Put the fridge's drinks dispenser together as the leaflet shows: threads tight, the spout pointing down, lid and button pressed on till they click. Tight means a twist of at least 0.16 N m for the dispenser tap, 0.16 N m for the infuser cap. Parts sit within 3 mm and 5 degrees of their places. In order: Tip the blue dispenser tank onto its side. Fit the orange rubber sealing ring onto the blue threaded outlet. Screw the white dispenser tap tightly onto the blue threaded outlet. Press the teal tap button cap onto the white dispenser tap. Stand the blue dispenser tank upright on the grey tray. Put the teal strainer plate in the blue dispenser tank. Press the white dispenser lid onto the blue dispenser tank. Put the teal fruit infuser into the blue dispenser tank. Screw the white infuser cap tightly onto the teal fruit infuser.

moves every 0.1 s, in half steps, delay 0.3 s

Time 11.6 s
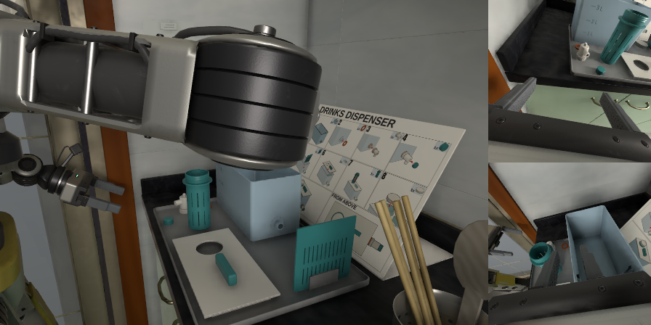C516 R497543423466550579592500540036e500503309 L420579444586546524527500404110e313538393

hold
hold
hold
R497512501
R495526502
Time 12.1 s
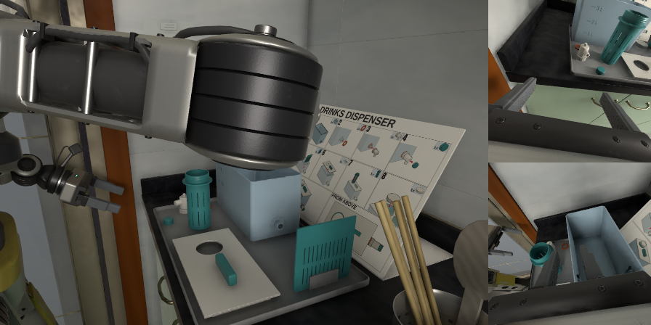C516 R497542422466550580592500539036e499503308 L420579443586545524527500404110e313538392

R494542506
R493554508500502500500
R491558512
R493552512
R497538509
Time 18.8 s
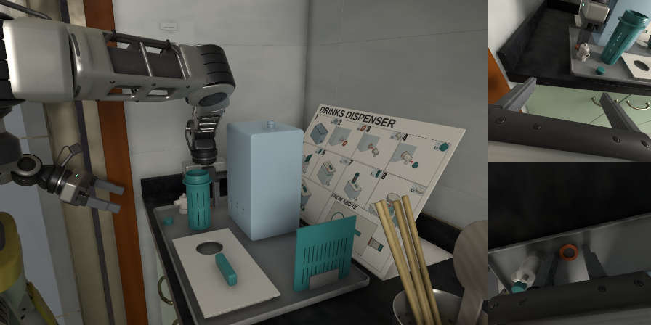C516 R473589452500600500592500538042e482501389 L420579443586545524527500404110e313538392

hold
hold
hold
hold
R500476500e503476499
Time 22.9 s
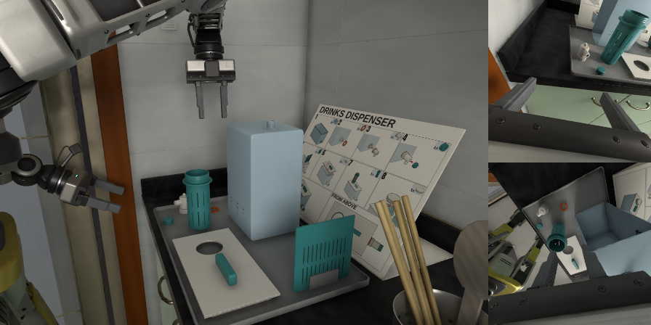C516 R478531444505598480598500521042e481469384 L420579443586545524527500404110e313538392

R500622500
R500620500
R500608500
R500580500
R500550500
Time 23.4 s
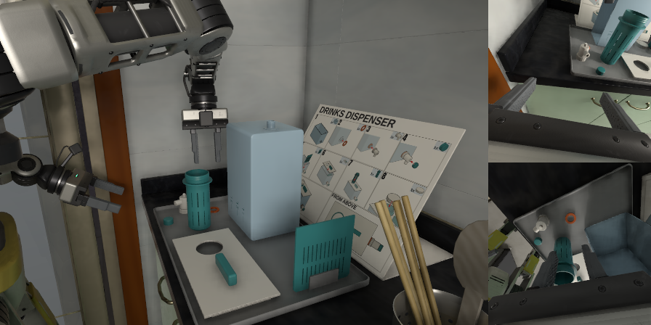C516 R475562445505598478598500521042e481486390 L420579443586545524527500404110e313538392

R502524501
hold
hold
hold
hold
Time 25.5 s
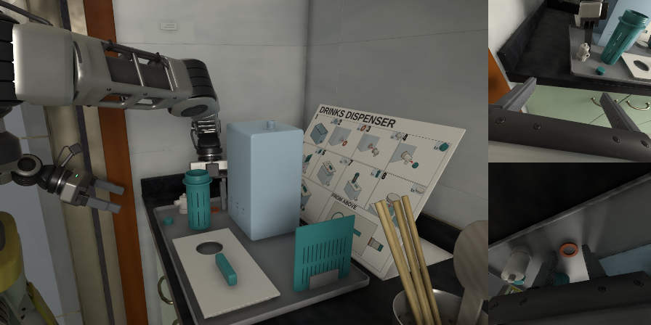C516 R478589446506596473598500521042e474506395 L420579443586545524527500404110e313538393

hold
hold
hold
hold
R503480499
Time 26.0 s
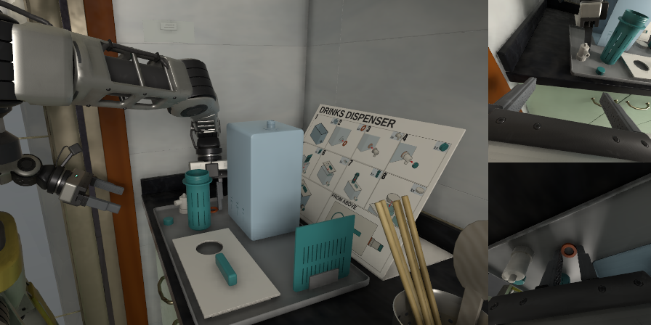C516 R478589447506596473598500522026e474506395 L420579443586545524527500404110e313538392

R503454499
R500422500
R497400501
R500388500
R500386500
R500386500
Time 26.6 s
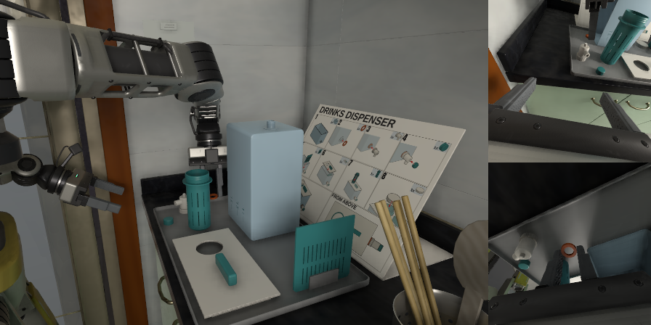C516 R478573447506596473598500522025e478496393 L420579443586545524527500404110e313538392

R501388498
R506392496498502499500
R512402491500504500500
R524416481500510500500
R536430470500516500500
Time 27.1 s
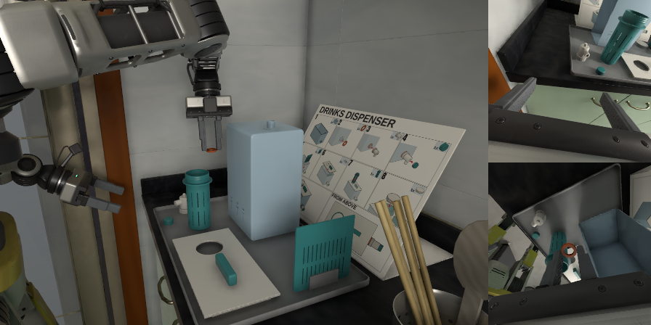C516 R479542446506596473598499521025e479479390 L420579443586545524527500404110e313538393

R550448461499522502500
R564462451499528502500e529476455
R578476443500534500500
R584486437500536500500
R582492436498536499500
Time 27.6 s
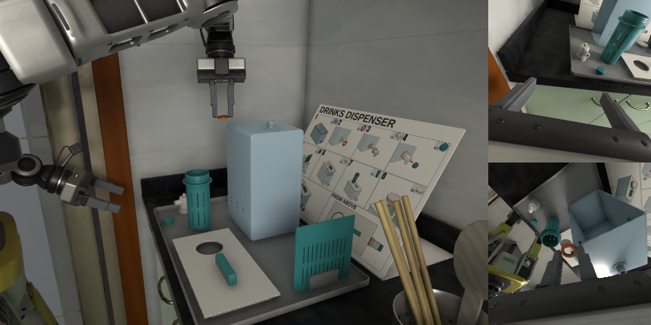C516 R490524437501596473600500504025e485469380 L420579443586545524527500404110e313538393

R576494442498534499500
R555496458498524499500
R533498474497514501500
R515498488498506499500
hold
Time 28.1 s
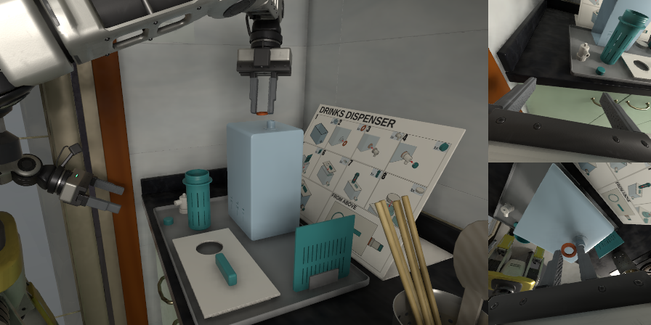C516 R510522422493596473596500473025e493469367 L420579443586545524527500404110e313538393

hold
R500500500
R500502500
R500510500
R500518500499500502500
R501516498
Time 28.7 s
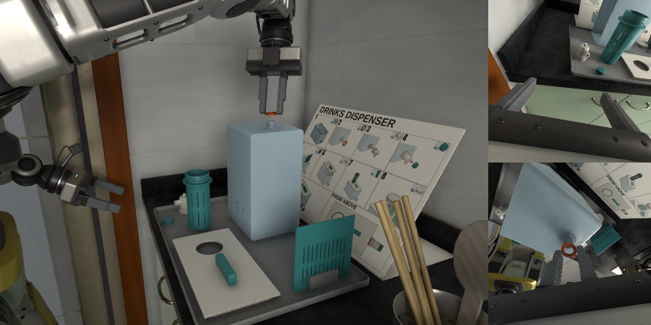C516 R512521420492596473596499471025e493469367 L420579443586545524527500404110e313538393

R500512500500500500504
R500508500
R500508500
R500510500
R500512500
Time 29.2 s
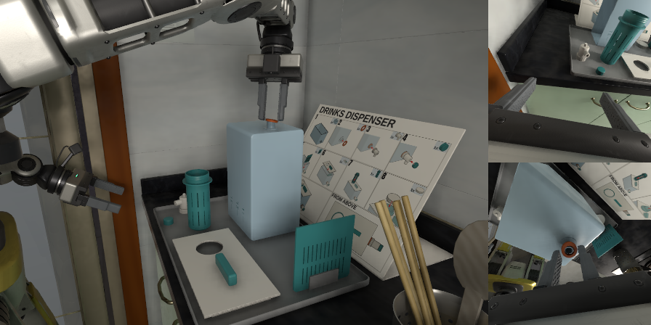C516 R512525420492596473596500471029e494471367 L420579443586545524527500404110e313538393

R500508500
R500506500500500500511
hold
hold
hold
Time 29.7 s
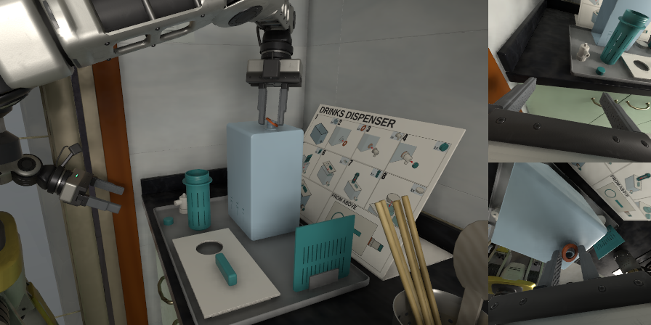C516 R512527420492596473596500471040e494472367 L420579443586545524527500404110e313538393

R500492500
R500482500
R500474500504498501497
R500472500508492501491
R502482501515484499500
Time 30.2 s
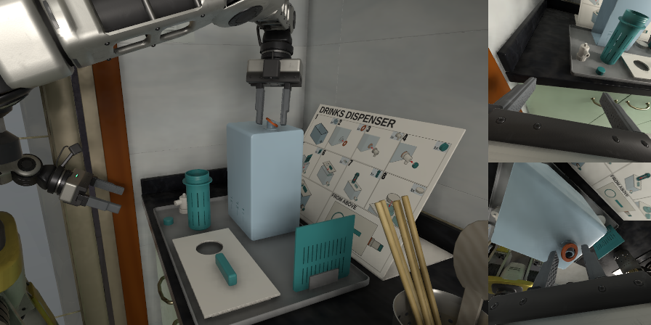C516 R512526420492596473596500471040e494471367 L420579443586545524527500404110e313538393

R504492501522476497493
R506500502527470497500
R506502502529470496497
R504504501523476495500
R502506501516482497500
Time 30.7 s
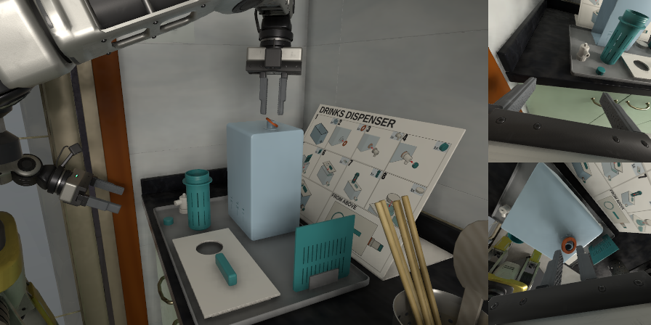C516 R513522420496599488599502488024e497469357 L420579443586545524527500404110e313538393

R501504503507490498500
hold
R500500500500500500500
hold
hold
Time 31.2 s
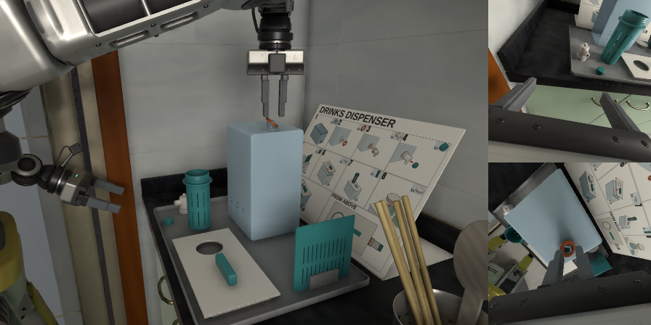C516 R514523421500600500600500503021e499469350 L420579443586545524527500404110e313538393

R500504500
R498508499
R496508499
R496506499
R496506499
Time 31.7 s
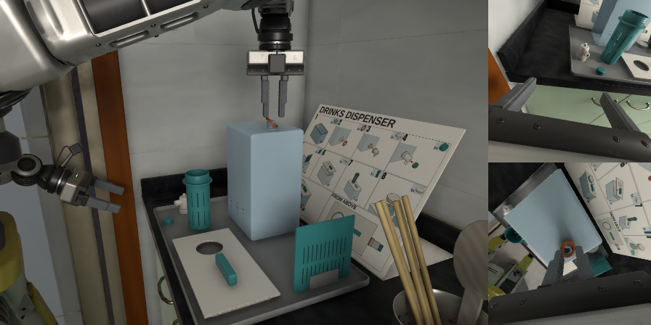C516 R514523421500600500600500503021e499470350 L420579443586545524527500404110e313538393

R496504499e498494499
R496502499
hold
hold
hold
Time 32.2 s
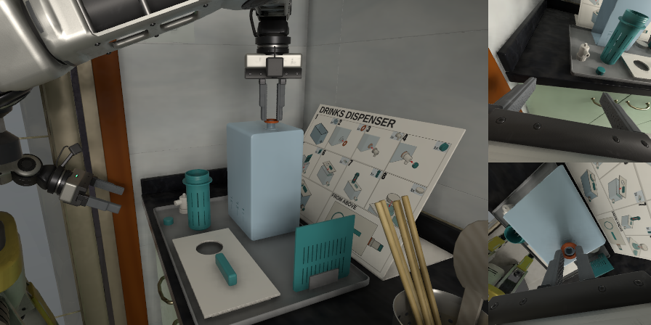C516 R512525420500600500600500502021e499469349 L420579443586545524527500404110e313538393

R500502500
R499504502
R499508502
R500510500
R500512500
R500510500
R500508500
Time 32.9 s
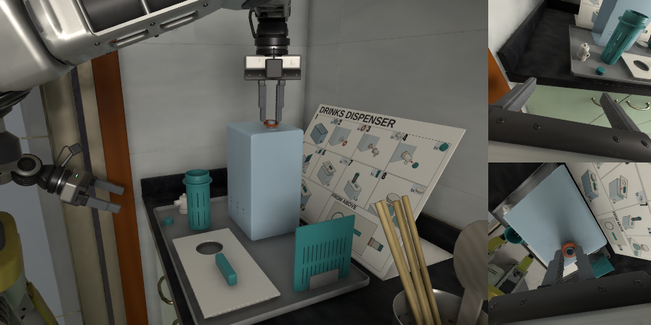C516 R512526421500600500600500502021e499470349 L420579443586545524527500404110e313538392

R502506501
hold
hold
R500502500
hold
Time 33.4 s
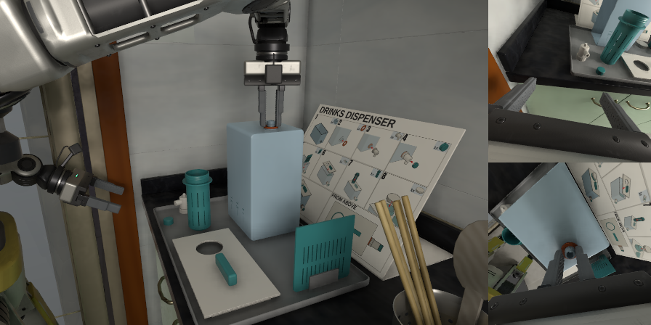C516 R512528421500600500600500502021e500471350 L420579443586545524527500404110e313538392

R498490499500500500503
R494470500
R469468504500494500500
R431488509500484500500
R404510514500480500506
R393522515500478500500
R393526515500476500503
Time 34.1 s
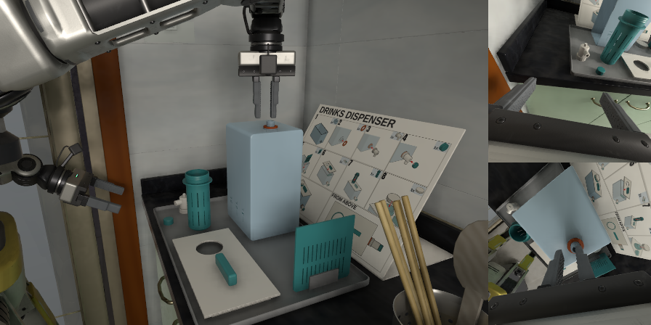C516 R505523421500600500600500508021e499468349 L420579443586545524527500404110e313538393

R398530517499476502500e488494532
R407538522499478502504
R420548527500478500500
R433560533502476501503
R446572538501478503500
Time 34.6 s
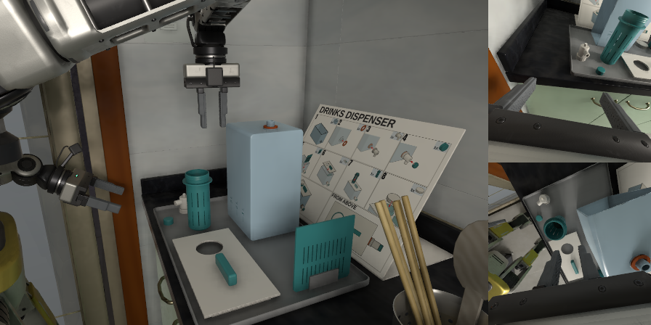C516 R477531426500600500596500529034e496467357 L420579443586545524527500404110e313539392

R460580545499478502503
R472590549500476500500
R477592551500478500504
R481588548502480501500
R486572540502482501500
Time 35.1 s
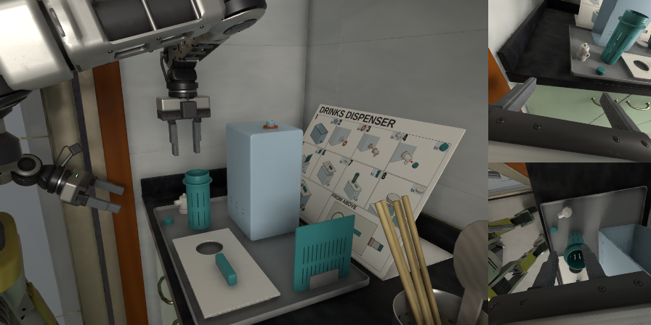C516 R463552437500600499587500550040e492478374 L420579443586545524527500404110e313538392

R491548526503488499500
R495526515503494499500
R498510506
R502502501500500500500
hold
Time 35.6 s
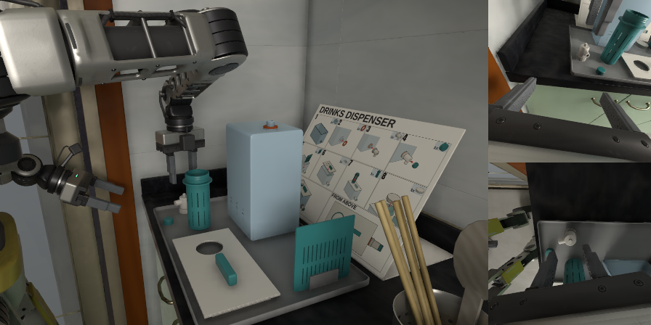C516 R459568446500600500579500561044e487489384 L420579443586545524527500404110e313538392

hold
R500522500
R502544501500498500500
R502550501
R502544501
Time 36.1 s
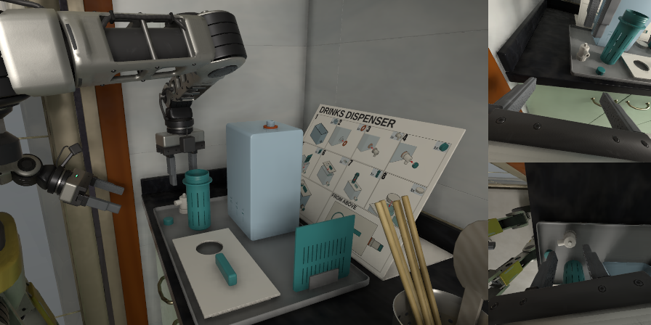C516 R459570446500600500579500561044e487490385 L420579443586545524527500404110e313538392

R500528500
R500512500
R500502500
hold
R500500500500500500460
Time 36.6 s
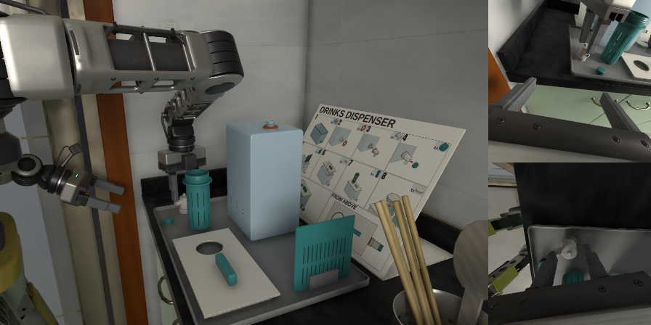C516 R460580447500600500579500562044e486496386 L420579443586545524527500404110e313538392

R500500500500500500460
R500500500500500500464
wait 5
R501474498
R503444497500496500500e508460490
R513414488500482500500e517444476
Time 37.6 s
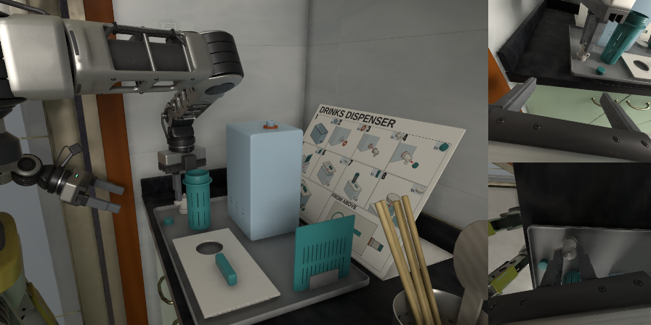C516 R460580447500600500579500562024e486496386 L420579443586545524527500404110e313538392

R525396477500468500500e525438460
R532388469498458499500e526440452
R534386465498454499500e523442449
R534384465497452501500e520446445
R536386464497452501500e515450448
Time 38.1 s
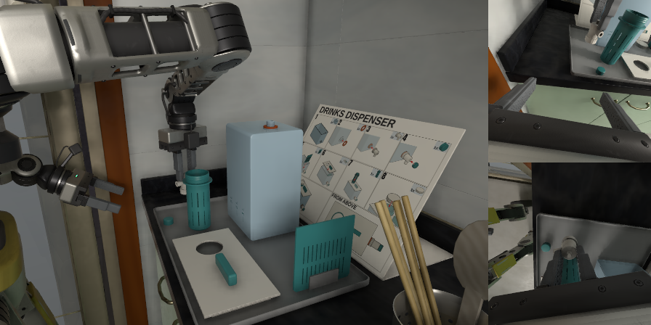C516 R463560443500600501567499574024e491482378 L420579443586545524527500404110e313538393

R540390466500452500500
R546398466500452500500
R559414466498452499500
R574432467498452499500
R588452468500452500500
